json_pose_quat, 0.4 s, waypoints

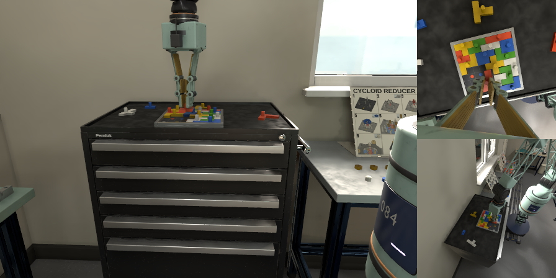R 574 -465 78, 1 0 -100, -93 36 -1, 11. Base. Camera 454 425 232, 5 -95 -31, -100 -5 0
{"arm": {"position": [0.574, -0.465, 0.078], "rotation": [0.001, -0.567, 0.823, -0.003], "gripper": 0.011}, "base": [0.000, 0.000, 0.000]}

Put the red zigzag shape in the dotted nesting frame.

{"arm": {"position": [0.570, -0.461, 0.076], "rotation": [0.000, -0.553, 0.833, 0.001], "gripper": 0.000}, "base": [-0.001, 0.000, 0.000]}
